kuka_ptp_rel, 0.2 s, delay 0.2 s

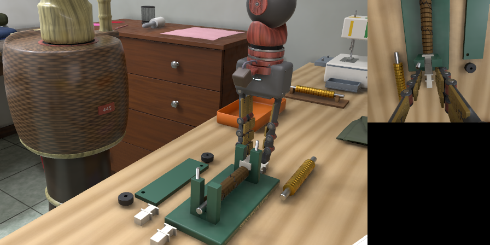R joints 4 44 22 66 0 48 -99, 746 -44 64, -1 0 -100, -100 -9 1, 30. Torso joints 250. Camera 1055 -620 383, -61 70 -38, 75 66 1

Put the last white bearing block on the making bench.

GRIP(8.8)
